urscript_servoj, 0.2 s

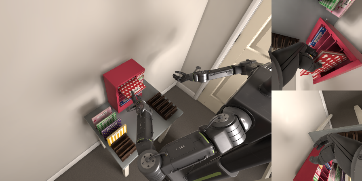R joints 27 57 -65 112 -12 -32 -112, 525 -179 232, 89 42 14, 15 0 -99, 29, tips 13 18 105, 20 61 106, 5 60 105, -8 33 55, -18 32 50. L joints 38 66 -64 112 21 -23 -120, 567 236 296, 93 -34 12, -5 19 98, 6, tips 11 -28 105, 21 -45 105, 8 -47 105, -8 -33 51, -17 -32 46. Torso joints 853. Base. Camera 147 619 1076, 43 -42 -80, -67 -75 4
servoj([0.4625, 0.9896, -1.1365, 1.9629, -0.2018, -0.5525, -1.9605]) # right
rq_move(162) # right
set_thumb([0.013, 0.018, 0.105]) # right
set_index([0.020, 0.061, 0.106]) # right
set_middle([0.005, 0.060, 0.105]) # right
set_ring([-0.008, 0.033, 0.055]) # right
set_little([-0.018, 0.032, 0.050]) # right
servoj([0.6556, 1.1472, -1.1112, 1.9461, 0.3598, -0.3999, -2.1013]) # left
rq_move(237) # left
set_thumb([0.011, -0.028, 0.105]) # left
set_index([0.021, -0.045, 0.105]) # left
set_middle([0.008, -0.047, 0.105]) # left
set_ring([-0.008, -0.033, 0.051]) # left
set_little([-0.017, -0.032, 0.046]) # left
set_torso([0.853])
set_base([0.000, 0.000, 0.0000])

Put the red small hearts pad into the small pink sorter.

servoj([0.4611, 0.9903, -1.1357, 1.9638, -0.2036, -0.5520, -1.9596]) # right
set_thumb([0.013, 0.019, 0.104]) # right
set_index([0.020, 0.061, 0.105]) # right
servoj([0.7792, 1.0593, -1.1924, 1.7944, 0.4684, -0.3656, -2.1937]) # left
rq_move(255) # left
set_thumb([0.018, -0.061, 0.088]) # left
set_index([0.016, -0.029, 0.098]) # left
set_middle([0.004, -0.032, 0.097]) # left
set_ring([-0.008, -0.034, 0.051]) # left
set_little([-0.016, -0.032, 0.045]) # left
